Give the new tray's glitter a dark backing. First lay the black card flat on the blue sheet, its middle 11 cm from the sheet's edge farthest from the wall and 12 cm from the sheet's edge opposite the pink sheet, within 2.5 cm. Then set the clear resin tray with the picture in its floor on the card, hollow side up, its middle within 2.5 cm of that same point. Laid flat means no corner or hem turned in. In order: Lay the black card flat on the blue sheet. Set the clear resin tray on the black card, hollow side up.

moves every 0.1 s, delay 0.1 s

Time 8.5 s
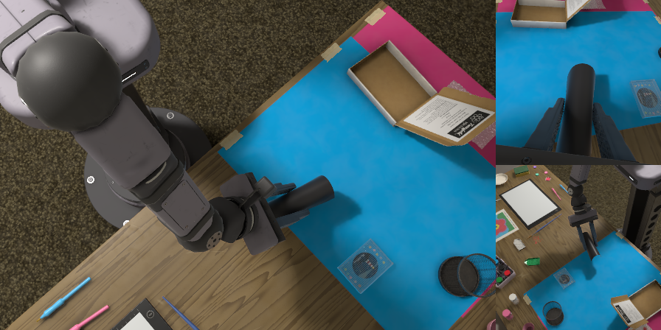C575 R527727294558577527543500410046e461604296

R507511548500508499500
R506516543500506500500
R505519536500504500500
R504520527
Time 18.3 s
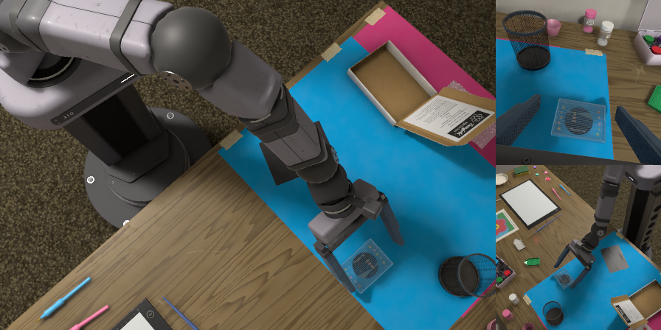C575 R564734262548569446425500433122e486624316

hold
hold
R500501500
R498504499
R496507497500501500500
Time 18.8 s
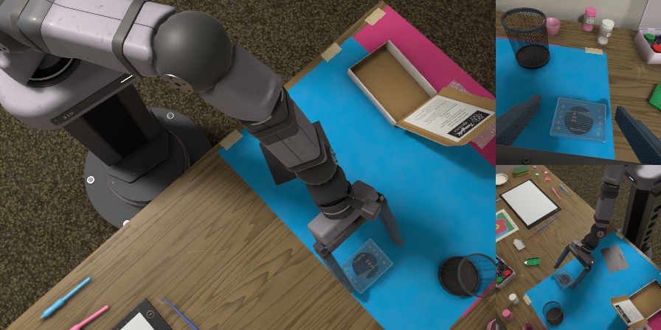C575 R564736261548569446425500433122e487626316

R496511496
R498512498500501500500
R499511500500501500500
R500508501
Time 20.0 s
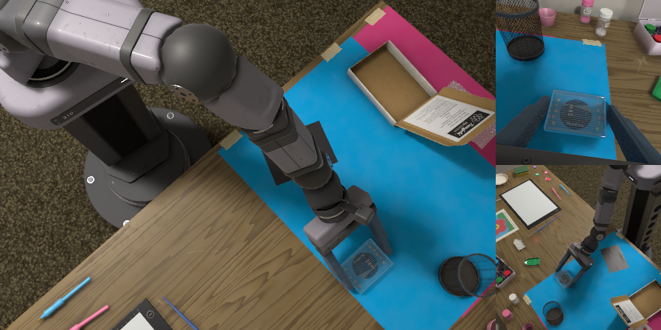C575 R563742260547569445424500435095e488630315

hold
hold
hold
R499494502
R497487506
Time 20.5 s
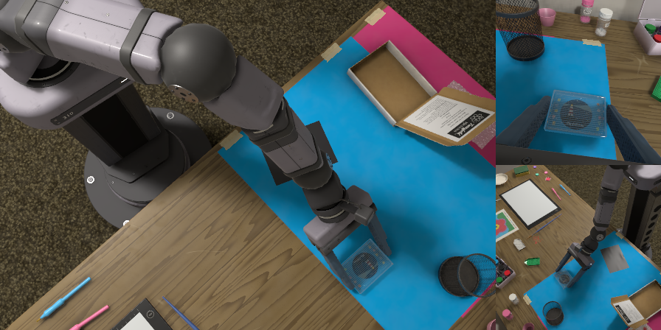C575 R563742260547569445424500435091e488630315

R493482514500501500500
R487482522500502500500
R482484531500504500500
R479488537500507500500
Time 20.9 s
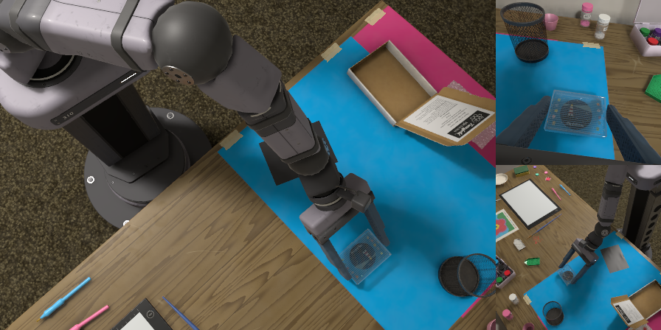C575 R559735266547569445423500436091e486622318

R478491539500508500500
R477494540500509500500
R476498540500509501500
R476500540500510501500
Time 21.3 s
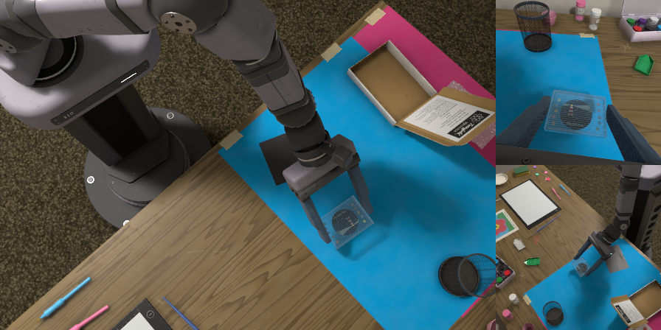C575 R549731283541569440417501445091e486614330

R476502540500510500500
R476504540500509500500
R477507540501508500500
R478510539501507501500
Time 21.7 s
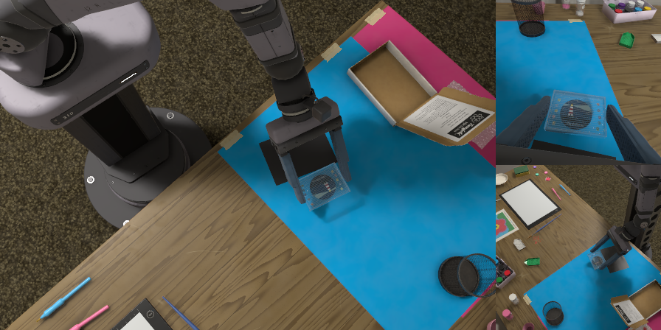C575 R539731300532568434410500457091e486612345

R481512534500504501500
R485513528500502500500
R489513520
R492513514
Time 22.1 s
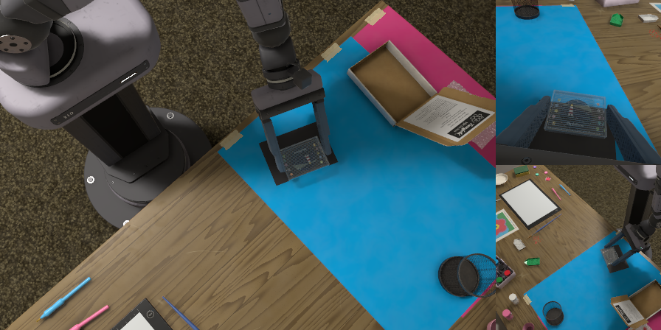C575 R530736315527569432407500463091e486615357

R496511508
R498509504
R500506502
R500504501
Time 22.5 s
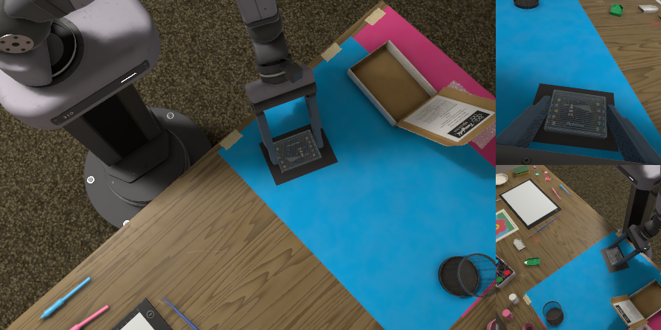C575 R527741319527569432407500464091e487619360

hold
hold
R500502500501500500522
hold
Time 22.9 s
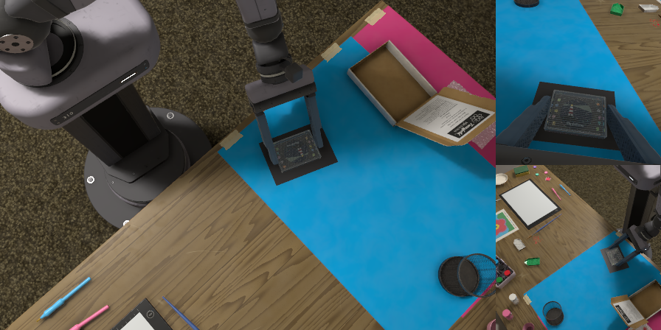C575 R527742319527568432407500463091e487620361

hold
hold
R500500500
R500495500
R499488500
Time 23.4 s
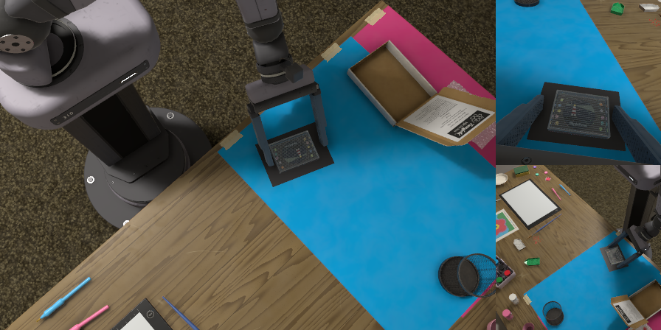C575 R527742319527569432407500463113e487620360

R499479501
R499470504
R497463507
R496459510
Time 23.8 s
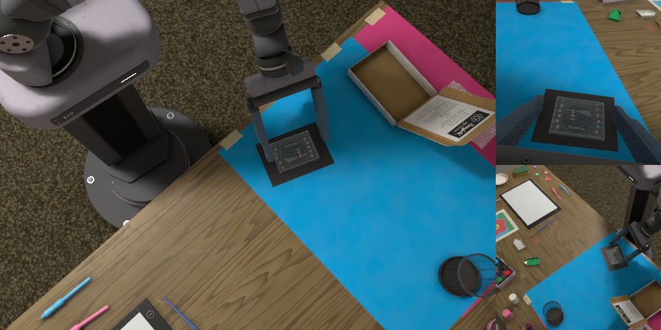C575 R527733320527569433407501463113e483612360

R496461510
R496468510
R497477508
R498485505
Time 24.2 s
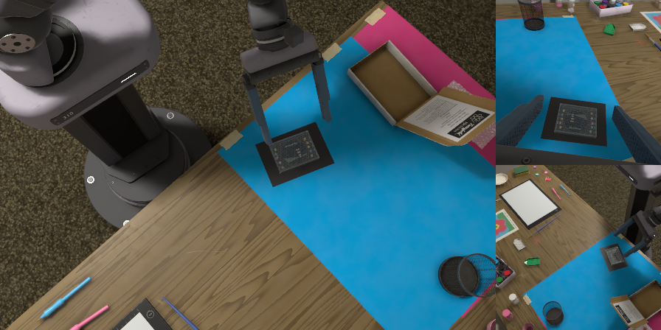C575 R525717325527569433407501463113e474599360

R499493503
hold
hold
hold
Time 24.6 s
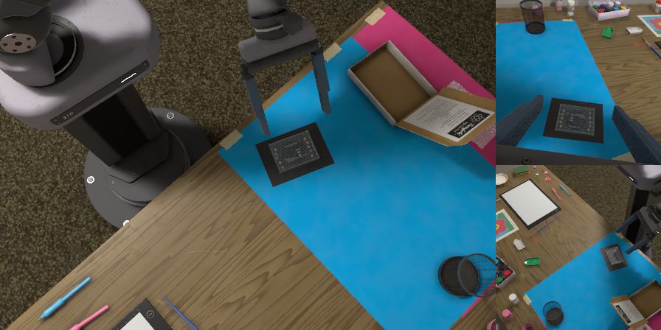C575 R524713326527569433407500463113e472596361

hold
hold
hold
hold
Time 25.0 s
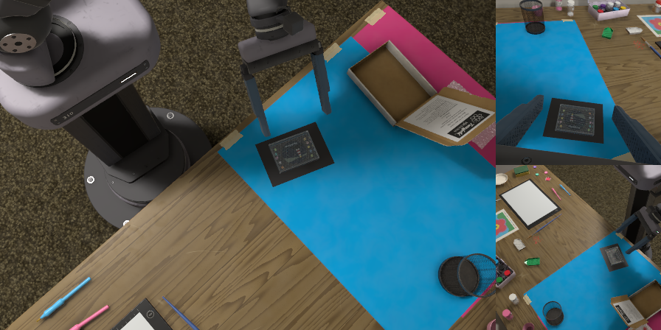C575 R524713326527569433407500463113e472596361

hold
hold
hold
hold
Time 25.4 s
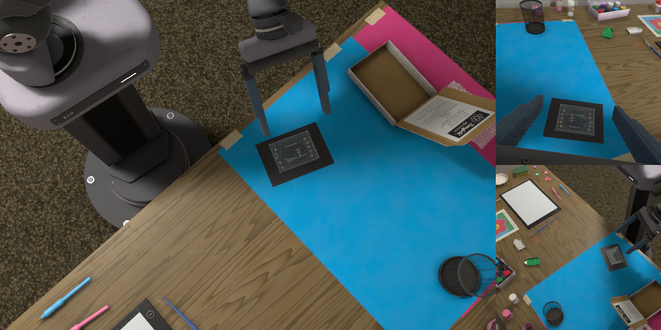C575 R525713326527569433407500464113e472596361

done
